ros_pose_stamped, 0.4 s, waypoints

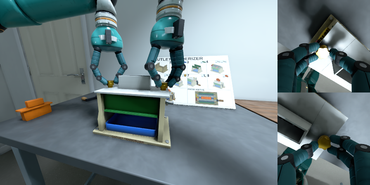R 450 110 155, -1 0 -100, 77 -64 -1, 17, tips 0 -18 145, 12 19 146, -12 14 145. L 411 278 156, 0 0 -100, 77 -63 0, 18, tips 0 19 145, 12 -16 146, -12 -18 146. Base. Head 29 14. Camera 189 45 188, 85 47 -24, 49 -87 0
right_pose: {position: {x: 0.4496, y: 0.1099, z: 0.1551}, orientation: {x: -0.905, y: -0.426, z: 0.004, w: 0.002}}
right_gripper: {position: 0.0173}
right_thumb: {thumb_x: 0.0000, thumb_y: -0.0180, thumb_z: 0.1449}
right_index: {index_x: 0.0115, index_y: 0.0191, index_z: 0.1461}
right_middle: {middle_x: -0.0115, middle_y: 0.0138, middle_z: 0.1454}
left_pose: {position: {x: 0.4114, y: 0.2781, z: 0.1556}, orientation: {x: -0.904, y: -0.428, z: -0.002, w: 0.002}}
left_gripper: {position: 0.0183}
left_thumb: {thumb_x: 0.0000, thumb_y: 0.0186, thumb_z: 0.1452}
left_index: {index_x: 0.0115, index_y: -0.0160, index_z: 0.1462}
left_middle: {middle_x: -0.0115, middle_y: -0.0176, middle_z: 0.1463}
base: {forward: 0.0000, left: 0.0000, turn_left: 0.000}
head: {pan: 0.510, tilt: 0.244}

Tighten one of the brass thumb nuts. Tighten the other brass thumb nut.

right_pose: {position: {x: 0.4516, y: 0.1080, z: 0.1545}, orientation: {x: -0.704, y: -0.710, z: 0.001, w: 0.003}}
right_gripper: {position: 0.0230}
right_thumb: {thumb_x: 0.0000, thumb_y: -0.0210, thumb_z: 0.1450}
right_index: {index_x: 0.0115, index_y: 0.0221, index_z: 0.1461}
right_middle: {middle_x: -0.0115, middle_y: 0.0170, middle_z: 0.1453}
left_pose: {position: {x: 0.4114, y: 0.2802, z: 0.1547}, orientation: {x: -0.703, y: -0.711, z: 0.000, w: 0.002}}
left_gripper: {position: 0.0238}
left_thumb: {thumb_x: 0.0000, thumb_y: 0.0215, thumb_z: 0.1451}
left_index: {index_x: 0.0115, index_y: -0.0180, index_z: 0.1462}
left_middle: {middle_x: -0.0115, middle_y: -0.0218, middle_z: 0.1464}
base: {forward: 0.0000, left: 0.0002, turn_left: 0.000}
